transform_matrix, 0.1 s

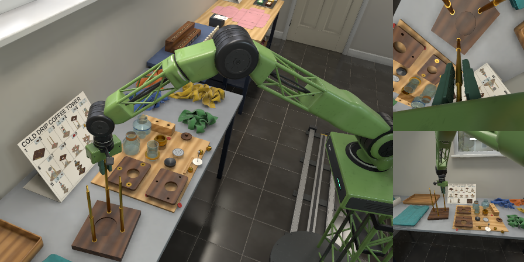R 1035 243 256, 0 0 -100, 67 74 0, 17. Base. Camera 693 1087 1189, 3 -78 -63, -99 -13 10
matrix: -0.738 0.675 0.000 1.035 0.675 0.738 0.002 0.243 0.002 0.001 -1.000 0.256; gripper: 0.017
base: 0.000 0.000 0.000

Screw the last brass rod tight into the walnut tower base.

matrix: -0.926 0.377 -0.001 1.035 0.377 0.926 0.002 0.244 0.002 0.001 -1.000 0.256
